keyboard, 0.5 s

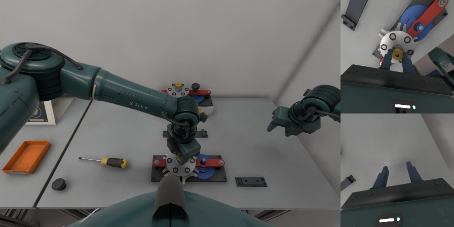R 399 449 350, 13 95 29, 93 -1 -38, 50. L 36 471 259, 0 100 0, 48 0 -88, 27. Base. Head 0 46. Camera 567, 0 72 70, 100 0 0

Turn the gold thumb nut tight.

L> a1 e56 x27
